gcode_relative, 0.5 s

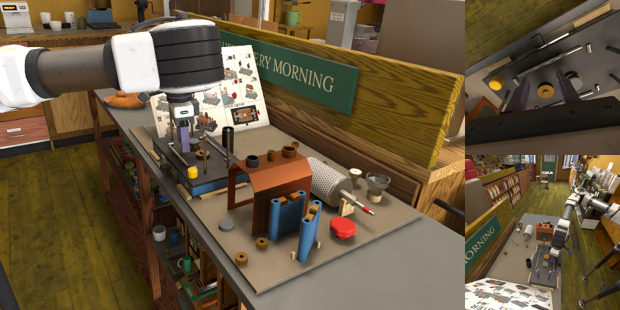R 603 244 102, 4 2 -100, -6 100 1, 47. Base. Camera 523 -588 494, 22 86 -46, 97 -24 2

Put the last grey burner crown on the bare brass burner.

G91 G1 X-23.5 Y-103.3 Z0.3 A0.2 B-3.5 C4.9 S46.6
